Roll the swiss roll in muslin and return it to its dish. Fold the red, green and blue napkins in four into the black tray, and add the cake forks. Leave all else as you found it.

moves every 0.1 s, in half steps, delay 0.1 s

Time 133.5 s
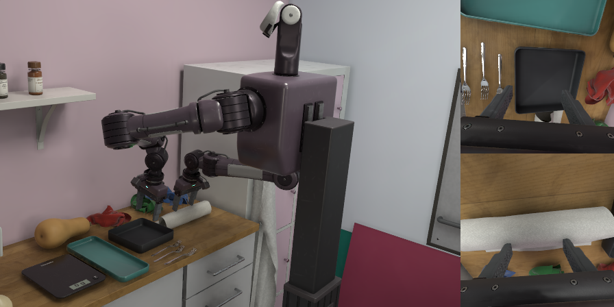C516 R460698716480596517435500424080e557644675 L434682657484598513423479561076e428588580

R491508511
R491508509
R493510507
R495510506
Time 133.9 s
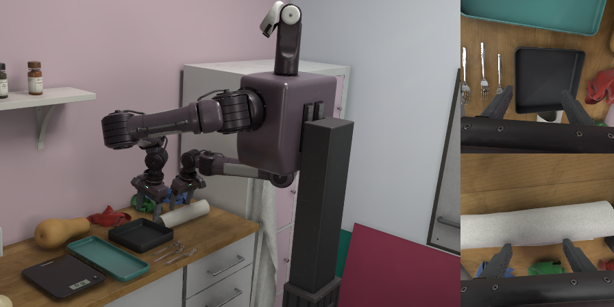C516 R457698719480596517436501424080e553643677 L434682657484598513423479561076e428588580

R498510504
R501508502
hold
hold
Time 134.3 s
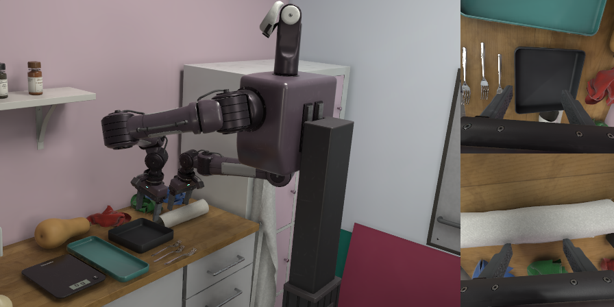C516 R455699720480596517436500423080e551642677 L434682657484598513423479561076e428588580

hold
R506496498
R508488497
R506480498
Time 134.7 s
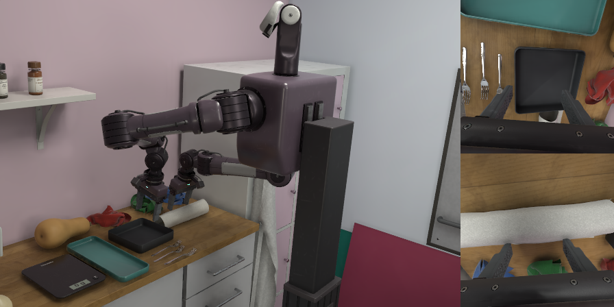C516 R456698720480597517436500423080e551642677 L434682657484598513423479561076e428588580

R506478498
R511486492
R518494487
R525498480
